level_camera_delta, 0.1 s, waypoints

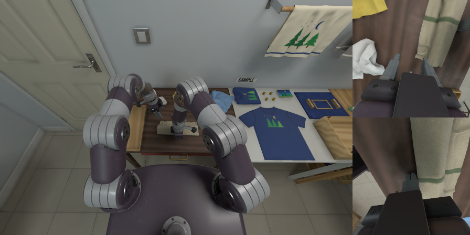R 15 820 376, 0 100 0, 2 0 100, 1. L -105 756 521, 26 97 0, -2 1 -100, 56. Base. Head 0 57. Camera 1616, 0 84 54, 100 0 0

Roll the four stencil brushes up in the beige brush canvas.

R500498506500501500505 L500500500500500499500 B501500500 E505500
